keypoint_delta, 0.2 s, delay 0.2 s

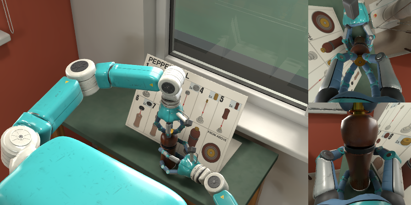R 53 1049 921, -69 7 72, 55 71 45, 75, tips 0 -48 123, 43 0 123, 0 41 123, -43 0 123. L 52 943 923, 0 100 1, -16 1 -99, 19, tips 0 17 122, 16 0 122, 0 -15 121, -16 0 121. Camera 1121, 0 66 75, 100 0 0

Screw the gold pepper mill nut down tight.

R500500500508510505491489493t500507499i483505497m497481496r518505496 L499500500499499515502499483t500481488i474502483m500525484r525502484
